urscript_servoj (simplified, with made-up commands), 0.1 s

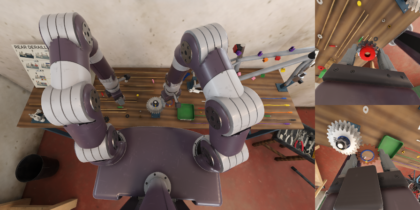R joints -25 27 34 105 3 13 -9, 353 -46 944, -1 1 -100, 52 -86 -1, 69. L joints 11 24 35 112 1 10 111, 354 244 951, 0 0 -100, -84 -54 0, 61. Torso joints 814. Base. Camera 2 4 1667, 41 2 -91, 5 -100 0
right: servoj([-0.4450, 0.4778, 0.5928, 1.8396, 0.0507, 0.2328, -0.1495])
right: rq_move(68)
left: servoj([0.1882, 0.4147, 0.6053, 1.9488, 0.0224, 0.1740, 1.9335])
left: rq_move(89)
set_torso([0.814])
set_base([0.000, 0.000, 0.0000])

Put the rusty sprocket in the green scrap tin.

right: servoj([-0.3455, 0.5271, 0.6407, 1.8332, 0.0187, 0.1471, -0.2879])
right: rq_move(95)
left: servoj([0.1880, 0.4142, 0.6046, 1.9491, 0.0189, 0.1750, 1.9369])
left: rq_move(116)
